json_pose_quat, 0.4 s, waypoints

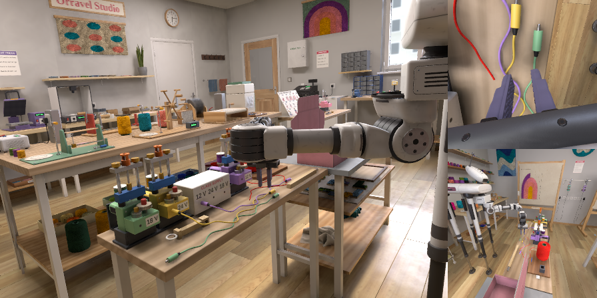R 666 -213 67, 2 -6 -100, -100 -6 -1, 24. Camera 288 826 445, 45 -87 -21, -89 -45 -7
{"arm": {"position": [0.666, -0.213, 0.067], "rotation": [0.016, 0.727, -0.687, 0.026], "gripper": 0.024}}

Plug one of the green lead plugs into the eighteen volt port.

{"arm": {"position": [0.637, -0.249, 0.057], "rotation": [0.018, 0.613, -0.789, 0.022]}}
